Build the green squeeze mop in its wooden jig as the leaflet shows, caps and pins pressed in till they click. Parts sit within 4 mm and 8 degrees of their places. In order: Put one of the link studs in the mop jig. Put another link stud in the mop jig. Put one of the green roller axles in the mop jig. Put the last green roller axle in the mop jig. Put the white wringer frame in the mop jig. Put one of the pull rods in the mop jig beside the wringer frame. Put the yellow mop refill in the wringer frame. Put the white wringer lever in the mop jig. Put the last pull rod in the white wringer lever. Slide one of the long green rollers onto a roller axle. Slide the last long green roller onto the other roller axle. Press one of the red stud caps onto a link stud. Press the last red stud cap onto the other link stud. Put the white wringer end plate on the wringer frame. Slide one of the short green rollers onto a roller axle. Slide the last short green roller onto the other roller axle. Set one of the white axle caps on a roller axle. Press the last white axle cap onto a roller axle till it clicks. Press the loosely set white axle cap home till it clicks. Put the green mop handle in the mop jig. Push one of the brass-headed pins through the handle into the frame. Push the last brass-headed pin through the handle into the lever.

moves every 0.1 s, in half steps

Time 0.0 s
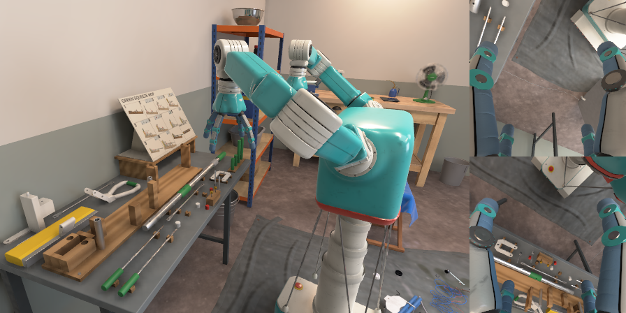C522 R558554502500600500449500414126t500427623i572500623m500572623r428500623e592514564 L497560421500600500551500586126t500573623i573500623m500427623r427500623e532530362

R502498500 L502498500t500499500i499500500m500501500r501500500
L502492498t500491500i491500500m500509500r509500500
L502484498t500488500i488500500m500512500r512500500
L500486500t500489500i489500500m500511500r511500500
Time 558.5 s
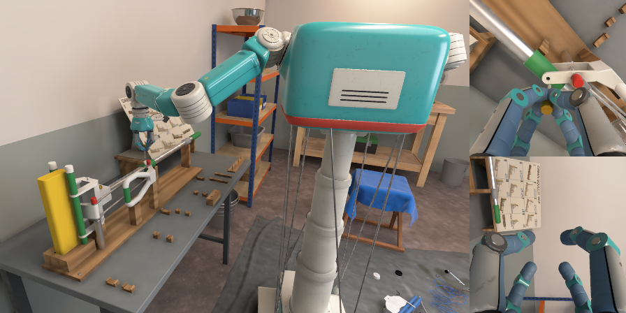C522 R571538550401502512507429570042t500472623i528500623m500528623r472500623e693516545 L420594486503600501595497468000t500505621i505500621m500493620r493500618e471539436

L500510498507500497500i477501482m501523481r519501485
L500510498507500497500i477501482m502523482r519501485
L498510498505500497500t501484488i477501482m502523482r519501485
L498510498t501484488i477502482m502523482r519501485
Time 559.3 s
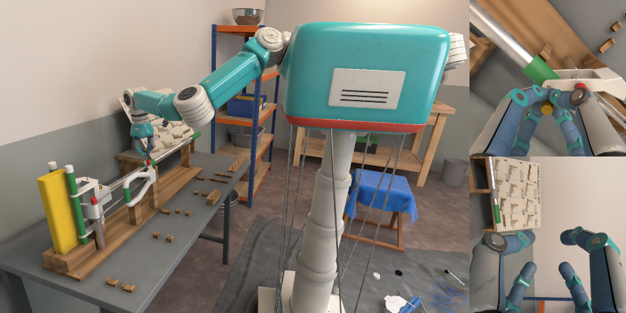C522 R571538550401502512507429570042t500472623i528500623m500528623r472500623e693516545 L420599486506600505595496468000t500505621i505500621m500493620r493500618e473541437

L498510498t501484489i478502483m502523482r520502485
L498510498t501484489i477502483m502523482r520502485
L500510498t501484489i477502483m502523482r520502485
L500510498t501484489i478502483m502523482r520502485
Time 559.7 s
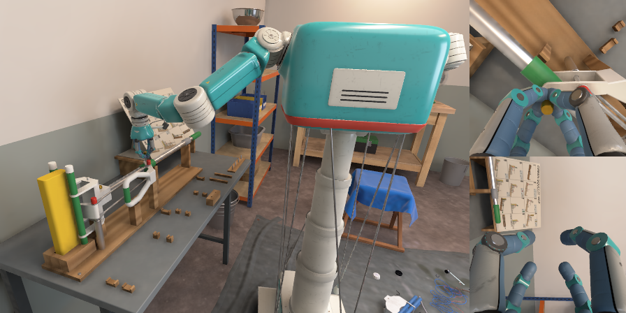C522 R571538550401502512507429570042t500472623i528500623m500528623r472500623e693516545 L420602486505600505595497468000t500505621i505500622m500493620r493500618e473542438

L500510498t501484489i478502483m502523482r520502485
L501514496t501484489i478502483m502523482r520502485
L498498498t501484489i478502483m502523482r520502485
Lt501484489i478502483m502523482r520502485
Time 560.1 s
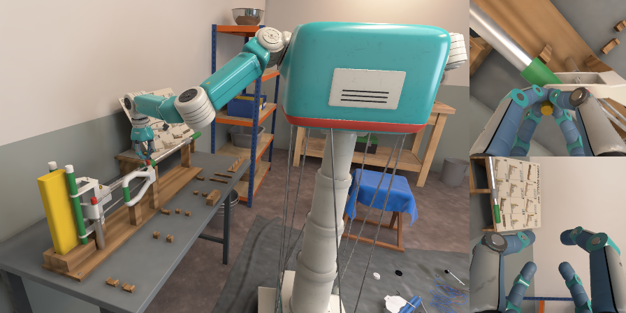C522 R572538550401502512507429570042t500472623i528500623m500528623r472500623e693516545 L420602486505600505595497468000t500505621i505500621m500493620r493500618e473542438

R497496495 L498500498t501484489i478502483m502523482r520502485
Lt501484489i478502483m502523482r520502485
Lt501484489i478502483m502523482r520502485
Lt501484489i478502483m502523482r520502485
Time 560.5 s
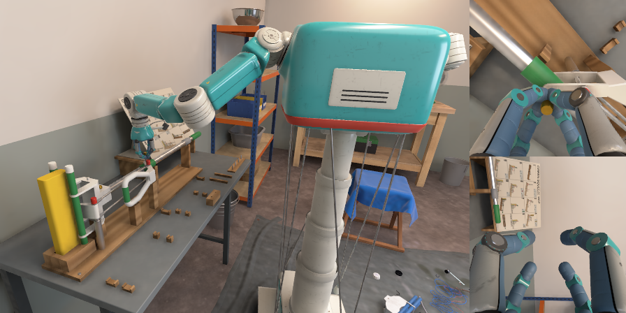C522 R571538550401502512507429570042t500472623i528500623m500528623r472500623e693516545 L420602486505600505595497468000t500505621i505500621m500493620r493500618e473542438

Lt501485489i479502483m502522482r519502485
L501500496t500493495i489501493m501512493r510501494
Lt500501500i500500501m500500501r500500501
Lt500502500i501500500m500499500r499500500
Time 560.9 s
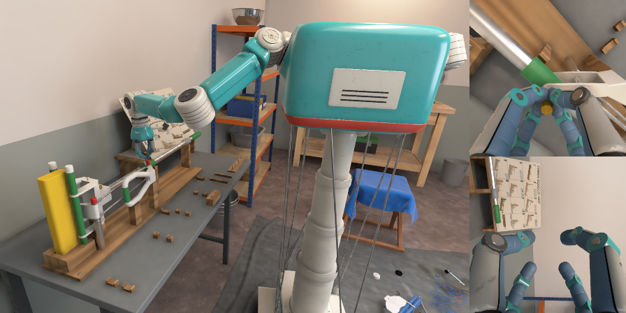C522 R571538550401502512507429570042t500472623i528500623m500528623r472500623e693516545 L420602486505600505595497468000t500506621i506500622m500492620r493500618e473542438

Lt500502500i502500500m500497500r497500500
Lt500503500i503500499m500497499r496500500
Lt500507501i508500500m500494501r492500502
Lt500508501i509500500m500493502r490500503
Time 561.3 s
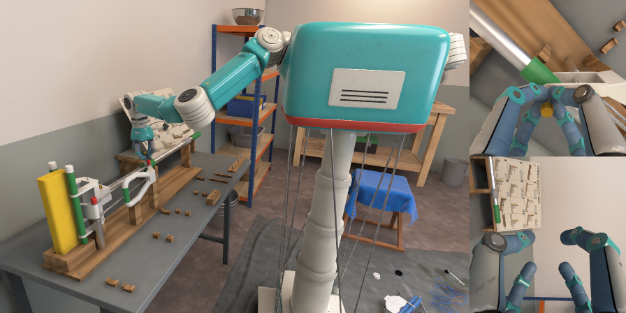C522 R571538550401502512507429570042t500472623i528500623m500528623r472500623e693516545 L420602486506600505595496468008t500510622i509500622m500489620r488500619e473542438

Li507500501m500495502r493500503
Lm500497502r498500503
Li502500501r501500502
hold
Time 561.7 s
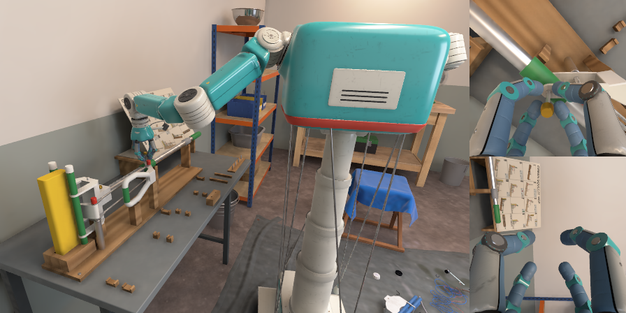C522 R571538550401502512507429570042t500472623i528500623m500528623r472500623e693516545 L420602486506600505595496468019t500516623i516500623m500484623r482500623e473542438

hold
L500492498498500500500
L500484498496500501500
L498478498493500503500
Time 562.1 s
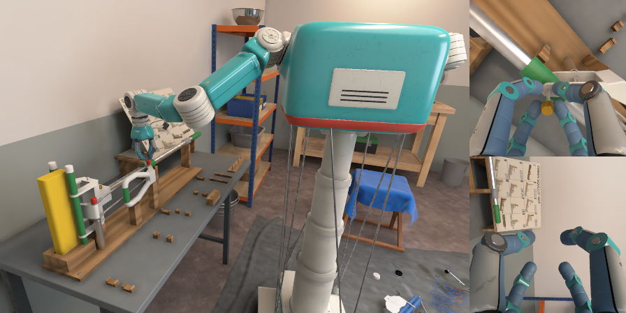C522 R571538550401502512507429570042t500472623i528500623m500528623r472500623e693516545 L420601486505600504595496468019t500516623i516500623m500484623r483500623e473542438

L498476498493500505500
L500476498493500505500
L500478498493500503500
L498484500496498501500
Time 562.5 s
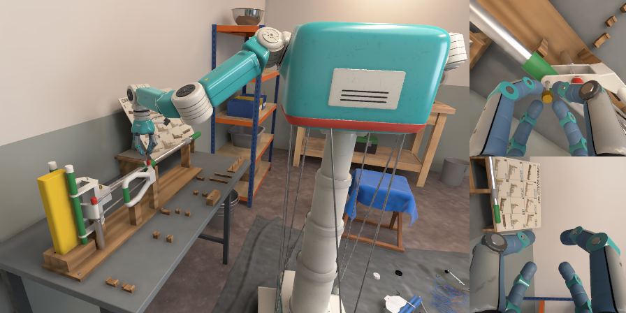C522 R571538550401502512507429570042t500472623i528500623m500528623r472500623e693516545 L420596486502600498595498468019t500516623i516500623m500484623r484500623e471539437

L498492500
L500496498
hold
hold
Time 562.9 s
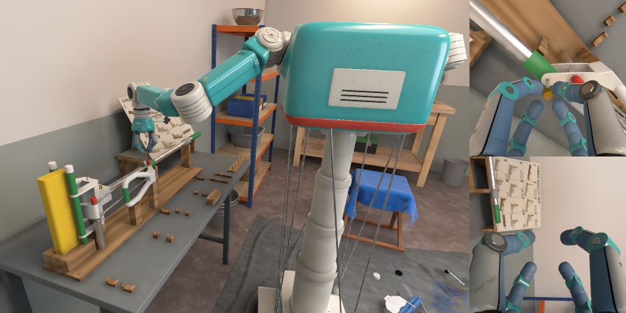C522 R571538550401502512507429570042t500472623i528500623m500528623r472500623e693516545 L420595486502600497595498469019t500516623i516500623m500484623r484500623e471539437

hold
Lt500496500i495500500m500504500r505500500
L496498497500502500500
L494496497i495500500m500504500r505500500
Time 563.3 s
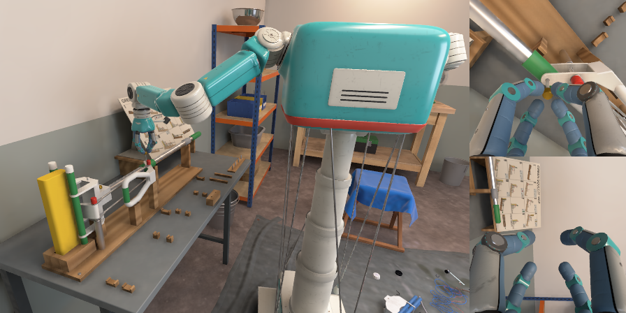C522 R571538550401502512507429570042t500472623i528500623m500528623r472500623e693516545 L420595486502600497595498469014t500513623i514500623m500486623r486500623e471539437

Lt500496500i495500500m500505500r505500500
Li495500500m500505500r505500500
L499498496t500496501i495500500m500505500r505500500
Lt500496501i494500500m500505500r506500500
